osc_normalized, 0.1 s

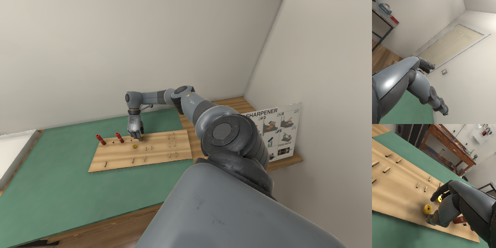R 564 -291 885, -1 0 -100, -51 86 0, 23, tips 17 19 124, 26 73 125, 6 44 75, -13 40 66. L 485 277 1347, 75 -67 -2, -66 -74 11, 96, tips 17 13 122, 29 -106 123, 6 -107 125, -18 -107 121. Base. Head -57 48. Camera 93 -66 1478, 37 -56 -74, -83 -55 0

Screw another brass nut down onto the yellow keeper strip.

[-0.001, 0.001, -0.031, 0.000, 0.001, 0.006, 0.52, 0.000, 0.000, 0.000, 0.000, 0.000, 0.000, 0.000, 0.000, 0.000, 0.000, 0.000, 0.000, 0.000, 0.000, 0.000, 0.000, 0.000, 0.000, -1.00, 0.000, 0.000, 0.000, 0.000, 0.000, 0.000, 0.000, 0.000, 0.000, 0.000, 0.000, 0.000, 0.000, 0.000, 0.000, 0.000, 0.000]
